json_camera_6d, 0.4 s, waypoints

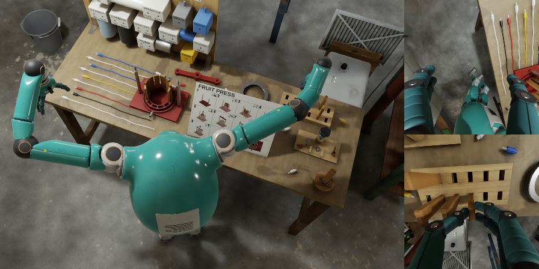R 537 -213 1937, -3 44 90, -93 -34 13, 6, tips 0 -11 145, 12 11 147, -12 12 146. L -645 -152 1677, -3 43 90, 66 -67 34, 126, tips 0 75 145, 12 -74 147, -12 -74 147. Base. Camera 1771, 3 -44 -90
{"right": {"position": [0.537, -0.213, 1.937], "rotation": [-0.359, 0.833, -0.421, -0.933, -0.335, 0.132], "gripper": 0.006, "thumb": [0.000, -0.011, 0.145], "index": [0.012, 0.011, 0.147], "middle": [-0.012, 0.012, 0.146]}, "left": {"position": [-0.645, -0.152, 1.677], "rotation": [-0.751, -0.605, 0.265, 0.660, -0.672, 0.336], "gripper": 0.126, "thumb": [0.000, 0.075, 0.145], "index": [0.012, -0.074, 0.147], "middle": [-0.012, -0.074, 0.147]}, "base": [0.000, 0.000, 0.000]}

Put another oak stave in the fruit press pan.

{"right": {"position": [0.536, -0.227, 1.909], "rotation": [-0.359, 0.833, -0.421, -0.933, -0.335, 0.133], "gripper": 0.000, "thumb": [0.000, 0.015, 0.129], "index": [0.012, -0.012, 0.135], "middle": [-0.012, -0.011, 0.136]}, "left": {"position": [-0.645, -0.152, 1.677], "rotation": [-0.751, -0.605, 0.265, 0.660, -0.672, 0.336], "gripper": 0.126, "thumb": [0.000, 0.075, 0.145], "index": [0.012, -0.074, 0.147], "middle": [-0.012, -0.074, 0.147]}, "base": [0.000, 0.000, 0.000]}
